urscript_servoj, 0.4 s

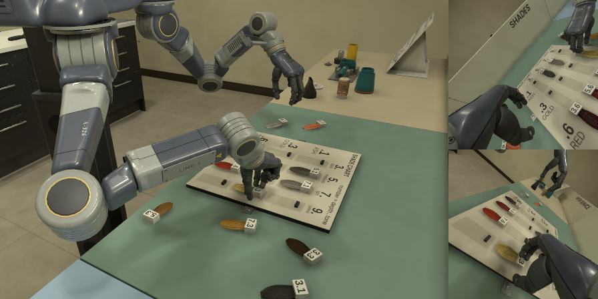R joints 69 55 -95 106 78 -63 -37, 405 -135 40, 2 4 -100, 35 94 5, 34, tips 15 20 125, 23 69 123, 6 69 123, -10 40 65, -22 39 59. L joints 53 47 -52 108 58 -93 -11, 469 202 154, 1 0 -100, -78 63 -1, 46, tips 15 -16 124, 24 -77 125, 6 -77 126, -10 -41 66, -22 -39 59. Torso joints 550. Base. Camera 445 -825 524, -14 87 -48, 99 16 -2
servoj([1.2082, 0.9605, -1.6520, 1.8584, 1.3601, -1.0923, -0.6488]) # right
rq_move(164) # right
set_thumb([0.015, 0.020, 0.125]) # right
set_index([0.023, 0.069, 0.123]) # right
set_middle([0.006, 0.069, 0.123]) # right
set_ring([-0.010, 0.040, 0.065]) # right
set_little([-0.022, 0.039, 0.059]) # right
servoj([0.9265, 0.8261, -0.9094, 1.8892, 1.0065, -1.6309, -0.1987]) # left
rq_move(133) # left
set_thumb([0.015, -0.016, 0.124]) # left
set_index([0.024, -0.077, 0.125]) # left
set_middle([0.006, -0.077, 0.126]) # left
set_ring([-0.010, -0.041, 0.066]) # left
set_little([-0.022, -0.039, 0.059]) # left
set_torso([0.550])
set_base([0.000, 0.000, 0.0000])

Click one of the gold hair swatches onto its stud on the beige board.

servoj([1.1824, 0.9840, -1.6389, 1.8656, 1.3434, -1.1311, -0.6071]) # right
rq_move(141) # right
set_thumb([0.015, 0.019, 0.125]) # right
set_index([0.024, 0.079, 0.127]) # right
set_middle([0.007, 0.077, 0.127]) # right
set_ring([-0.010, 0.040, 0.066]) # right
set_little([-0.021, 0.039, 0.059]) # right
servoj([0.9242, 0.8319, -0.9053, 1.8895, 1.0112, -1.6349, -0.1950]) # left
set_index([0.023, -0.078, 0.125]) # left
set_middle([0.007, -0.078, 0.126]) # left
set_little([-0.021, -0.040, 0.059]) # left
set_torso([0.548])
